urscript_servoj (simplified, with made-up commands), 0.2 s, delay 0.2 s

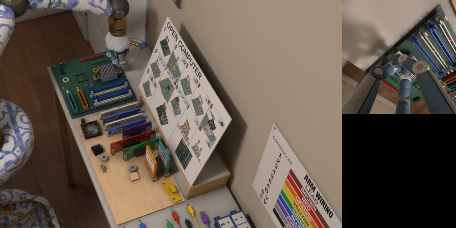R joints -54 65 -62 77 57 71 150, 583 197 73, 0 0 -100, -95 -30 0, 8, tips 0 5 141, 8 -13 144, 16 6 138. Torso joints 522. Base. Camera 121 -1083 1516, 29 55 -78, 91 -40 6
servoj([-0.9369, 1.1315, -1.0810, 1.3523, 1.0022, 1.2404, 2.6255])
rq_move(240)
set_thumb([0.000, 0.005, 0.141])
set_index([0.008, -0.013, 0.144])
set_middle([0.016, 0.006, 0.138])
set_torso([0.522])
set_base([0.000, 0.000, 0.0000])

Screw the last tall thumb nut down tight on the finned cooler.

servoj([-0.9463, 1.1513, -1.1033, 1.3517, 1.0282, 1.2518, 2.8444])
rq_move(255)
set_thumb([0.000, -0.004, 0.146])
set_index([0.003, 0.002, 0.146])
set_middle([-0.003, 0.002, 0.147])
set_base([0.000, 0.000, 0.0001])
